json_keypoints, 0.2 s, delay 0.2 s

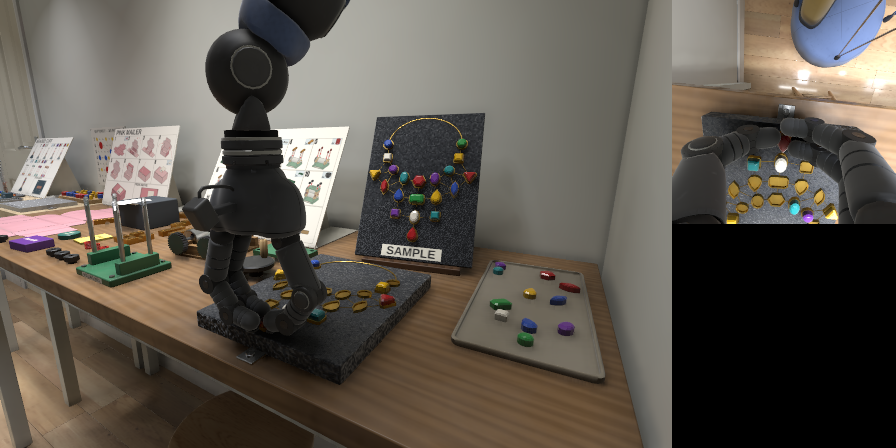R -37 -537 29, 0 0 -100, 87 49 0, 3, tips 0 -16 159, 15 5 157, -15 16 161. Base. Camera -388 -424 228, 84 -50 -23, -51 -86 -1
{"arm": {"points": [-36.8, -537.0, 149.3, -47.2, -542.7, 29.3, -26.7, -531.2, 29.3], "thumb": [0.0, -15.6, 159.0], "index": [15.2, 5.0, 157.3], "middle": [-15.2, 15.8, 160.8]}, "base": [0.0, 0.0, 0.000]}

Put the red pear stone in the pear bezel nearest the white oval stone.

{"arm": {"points": [-37.1, -536.2, 149.0, -52.5, -544.8, 29.1, -22.0, -527.7, 29.0], "thumb": [0.0, -20.5, 159.0], "index": [15.2, 14.1, 158.3], "middle": [-15.2, 20.7, 160.8]}}
